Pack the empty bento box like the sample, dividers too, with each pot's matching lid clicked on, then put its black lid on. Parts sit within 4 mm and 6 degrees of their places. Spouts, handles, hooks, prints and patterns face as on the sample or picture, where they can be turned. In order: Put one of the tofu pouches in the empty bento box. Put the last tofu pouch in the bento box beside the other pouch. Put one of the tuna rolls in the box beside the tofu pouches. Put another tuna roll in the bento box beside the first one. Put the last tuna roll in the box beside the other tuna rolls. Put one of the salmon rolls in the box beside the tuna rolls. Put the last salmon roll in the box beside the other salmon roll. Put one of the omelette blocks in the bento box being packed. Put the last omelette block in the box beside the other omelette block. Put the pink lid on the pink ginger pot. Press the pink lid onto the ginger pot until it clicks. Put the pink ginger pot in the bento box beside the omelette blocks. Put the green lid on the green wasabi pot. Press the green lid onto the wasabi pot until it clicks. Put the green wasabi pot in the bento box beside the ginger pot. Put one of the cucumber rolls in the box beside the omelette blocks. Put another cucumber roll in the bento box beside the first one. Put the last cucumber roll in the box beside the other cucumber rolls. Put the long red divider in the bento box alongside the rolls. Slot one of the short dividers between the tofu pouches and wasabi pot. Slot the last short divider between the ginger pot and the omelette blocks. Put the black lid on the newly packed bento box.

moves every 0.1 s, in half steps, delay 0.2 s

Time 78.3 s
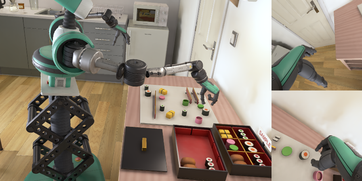C525 R606648547500600500599500489017t515525624i516569625m507543574r490540566l479539559e508598506 L482618691501600501413501451096t515512623i521394624m504394625r487393622l472396602e378585702

R499506498502500499500
hold
hold
R500506500t500496500i499504500
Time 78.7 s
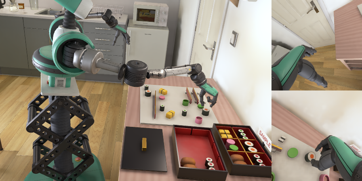C525 R607652550501600500600499490017t515525624i516569625m507543574r490540566l479539559e508600509 L482618691501600501413501451096t515512623i521394624m504394625r487393622l472396602e378585702

R500512500t500491500i499509500e501498502
R500520500
R500522500i500505500
R499530498
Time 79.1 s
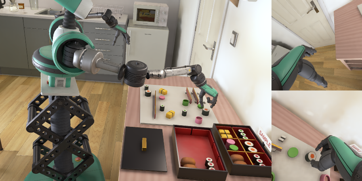C525 R607654550501600500600499491023t515521624i515573625m507544574r490540566l479539559e508600509 L482618691501600501413501451096t515512623i521394624m504394625r487393622l472396602e378585702

R500530500
R500520500
hold
hold
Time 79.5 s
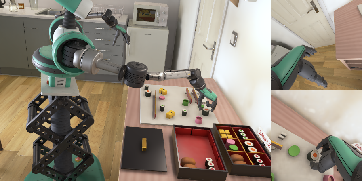C525 R607659550501600501600499490030t515516624i515578625m507544574r490540566l479539559e508602510 L482618691501600501413501451096t515512623i521394624m504394625r487393622l472396602e378585702

hold
Rt500505500i500495500
hold
Rt500505500i500495500
Rt500504500i500495500
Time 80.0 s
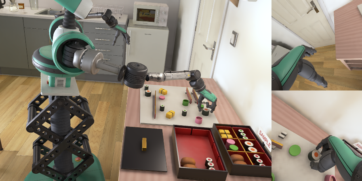C525 R607660550501600501600499490026t515518624i515575625m507544574r490540566l479539559e508603510 L482618691501600501413501451096t515512623i521394624m504394625r487393622l472396602e378585702

Ri500495500
Rt500503500i500495500
Ri500496499
Rm500500498r500500498l500500498
R500490500t501506499i501495499m500500497r500500497
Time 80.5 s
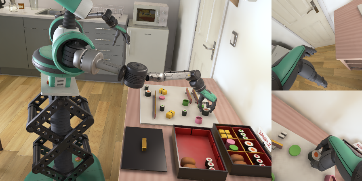C525 R607660550501600501600499490021t515521624i515571626m507543574r490540566l479539559e508603510 L482618691501600501413501451096t515512623i521394624m504394625r487393622l472396602e378585702

R500474500m500500497l500500497
R495454485500504500500m500500497r500501498
R489444457500512500500
R484444426500520500500
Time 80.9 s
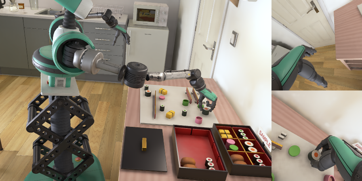C525 R607658550501600501600499490020t515522624i515570625m507544571r490540563l479539557e508602510 L482618691501600501413501451096t515512623i521394624m504394625r487393622l472396602e378585702

R477456403501526502500m500500499r499500498l500501499e476476434
R474468391501528502500e471480432
R473472389500530500500e469484437
R474472391500530500500
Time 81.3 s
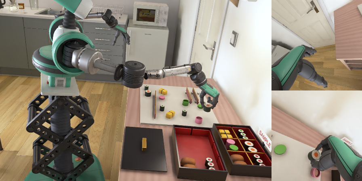C525 R604648536501600501597499478019t515523624i515569625m507544569r490541562l479540556e505597499 L482618691501600501413501451096t515512623i521394624m504394625r487393622l472396602e378585702

R473472389498530501500
R473472389498530501500
R474470391500532500500
R474472391501532502500
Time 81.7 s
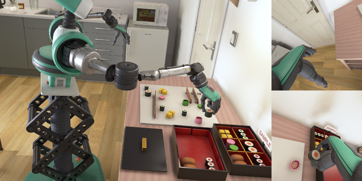C525 R598643513501600500590499457019t515523624i515569625m507544568r490541560l478540555e498595486 L482618691501600501413501451096t515512623i521394624m504394625r487393622l472396602e378585702

R473472389501530502500
R475472388500530500500
R473472389498530501500
R474478391498530501500
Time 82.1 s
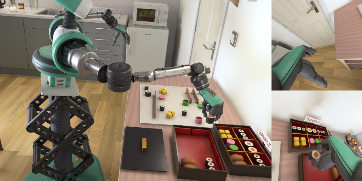C525 R593637490501600501578500438018t515523624i515569625m507544568r490541560l478540555e491593478 L482618691501600501413501451096t515512623i521394624m504394625r487393622l472396602e378585702

R474488391500530500500
R479518411500526500500
R486558447498516501500e490506493
R494574478498506501500e497508497
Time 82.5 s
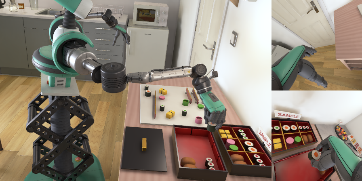C525 R588632467501600501563500422018t515523624i515569625m507544568r490541560l478540555e487592474 L482618691501600501413501451096t515512623i521394624m504394625r487393622l472396602e378585702

R499560494
R500534500
R501514502
R500502500
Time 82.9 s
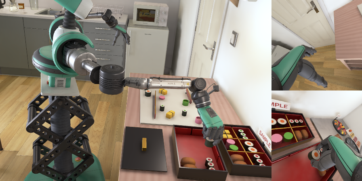C525 R586645459501600500557500418018t515523624i515569625m507544568r490541560l478540555e486593473 L482618691501600501413501451096t515512623i521394624m504394625r487393622l472396602e378585702

hold
hold
hold
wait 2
R499498503
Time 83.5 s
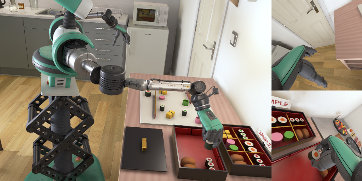C525 R586647459501600500557500418018t515523624i515569625m507544568r490541560l478540555e486594473 L482618691501600501413501451096t515512623i521394624m504394625r487393622l472396602e378585702

hold
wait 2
R499518498502500499500
R498538496
R498554496
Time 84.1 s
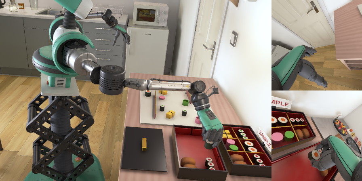C525 R586647459501600500557500418018t515523624i515569625m507544568r490541560l478540555e486594473 L482618691501600501413501451096t515512623i521394624m504394625r487393622l472396602e378585702

R500558500
R501548502
R500530500
R497512499
